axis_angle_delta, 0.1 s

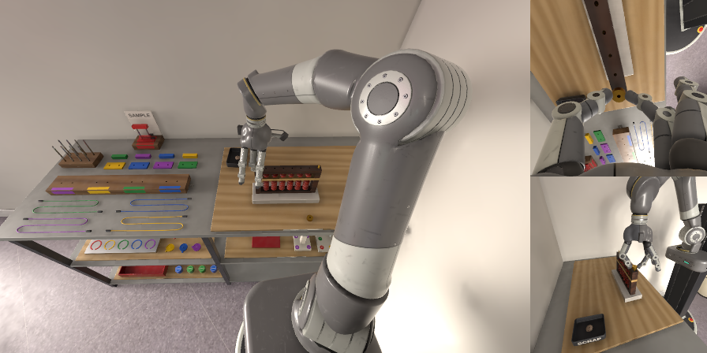R 562 88 222, 0 0 -100, -91 41 0, 20, tips 0 -22 176, 30 100 175, 0 21 177, -30 98 175. Base. Camera 17 145 774, 65 -10 -76, -15 -99 0

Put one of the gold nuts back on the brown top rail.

position: 0.0 0.0 -0.6; gripper: 0.5; thumb: 0.0 0.7 -0.3; index: 0.0 0.0 0.0; middle: 0.0 -1.0 -0.3; ring: 0.0 0.0 0.0
base: 0.0 0.0 0.0
